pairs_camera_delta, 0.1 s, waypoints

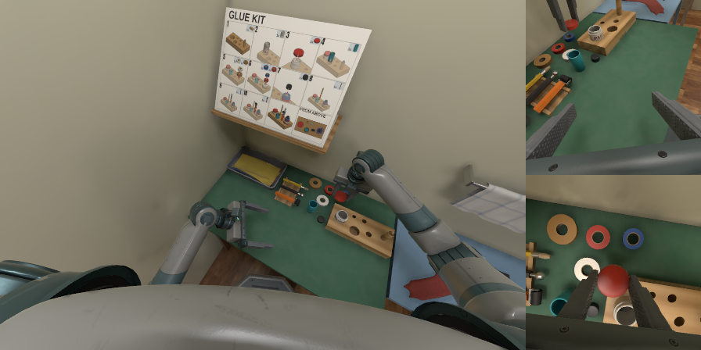R 347 90 795, 5 50 87, 88 39 -28, 51. L 17 203 692, 76 32 57, 10 81 -58, 127. Base. Head 6 54. Camera 800, 0 -58 -81

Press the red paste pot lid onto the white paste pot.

R: position x=+1 y=+42 z=-32 rotation rx=+0.1 ry=+0.0 rz=+0.0 grip=-9 | L: position x=+0 y=+0 z=+0 | base forward=+0 left=+0 turn_left=+0.0 | head pan=+0.0 tilt=-0.2
